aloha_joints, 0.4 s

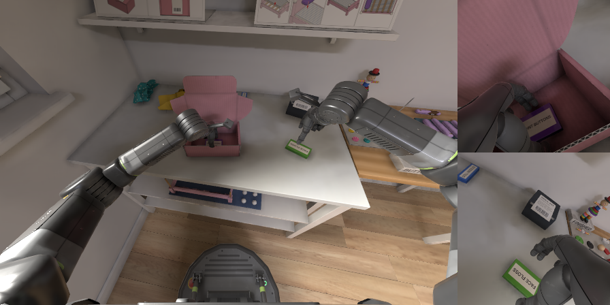R joints 77 55 -65 112 49 -90 79, 530 -268 109, 0 10 -99, 89 -45 -4, 74, tips 15 3 124, 24 91 126, 7 91 125, -10 41 66, -21 39 59. L joints 60 25 -58 99 30 -82 61, 561 62 24, 0 -14 -99, -100 -1 0, 61, tips 15 -9 124, 24 -84 125, 7 -84 125, -10 -41 65, -21 -39 59. Torso joints 216. Base. Head 0 46. Camera 131 -1 514, 61 0 -79, 0 -100 0
[1.050, 0.442, -1.016, 1.734, 0.529, -1.426, 1.064, 0.63, 0.015, -0.009, 0.124, 0.024, -0.084, 0.125, 0.007, -0.084, 0.125, -0.010, -0.041, 0.065, -0.021, -0.039, 0.059, 1.342, 0.965, -1.143, 1.958, 0.862, -1.569, 1.376, 0.77, 0.015, 0.003, 0.124, 0.024, 0.091, 0.126, 0.007, 0.091, 0.125, -0.010, 0.041, 0.066, -0.021, 0.039, 0.059, 0.216, 0.000, 0.000, 0.000, -0.001, 0.798]

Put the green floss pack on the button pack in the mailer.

[1.109, 0.446, -1.003, 1.768, 0.582, -1.491, 1.070, 0.63, 0.015, -0.009, 0.124, 0.024, -0.085, 0.125, 0.007, -0.084, 0.125, -0.010, -0.041, 0.066, -0.021, -0.039, 0.059, 1.348, 0.909, -1.193, 1.905, 0.754, -1.717, 1.485, 0.76, 0.015, 0.003, 0.124, 0.024, 0.091, 0.126, 0.007, 0.091, 0.125, -0.010, 0.041, 0.065, -0.021, 0.040, 0.059, 0.216, 0.000, 0.000, 0.000, 0.000, 0.798]
